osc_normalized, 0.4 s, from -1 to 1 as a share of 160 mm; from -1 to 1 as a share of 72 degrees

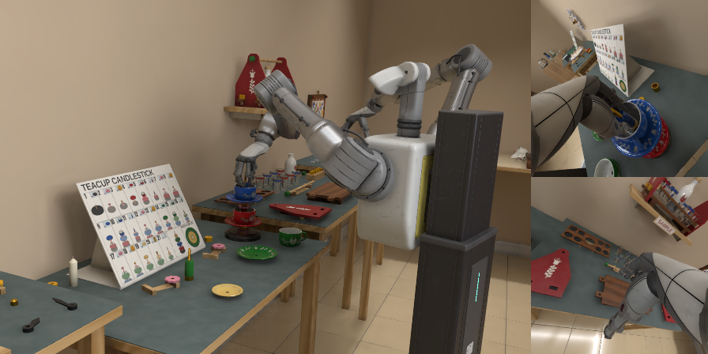R 503 -487 331, 0 0 -100, 100 0 0, 104, tips 9 -10 133, 25 112 135, 7 113 135, -11 113 131. L 652 -19 197, 1 0 -100, -1 -100 0, 21, tips 15 -32 135, 25 -70 135, 6 -69 136, -11 -43 71. Base. Camera -585 1363 570, 63 -76 -19, -76 -65 5

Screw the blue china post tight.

[0.000, 0.000, 0.000, 0.000, 0.000, 0.000, -1.00, 0.000, 0.000, 0.000, 0.000, 0.000, 0.000, 0.000, 0.000, 0.000, 0.000, 0.000, 0.000, 0.003, 0.004, -0.004, 0.003, 0.001, -0.301, 0.94, 0.009, -0.084, -0.028, -0.002, 0.026, -0.012, 0.000, 0.035, -0.015, 0.000, 0.000, -0.007, 0.000, 0.000, 0.000]
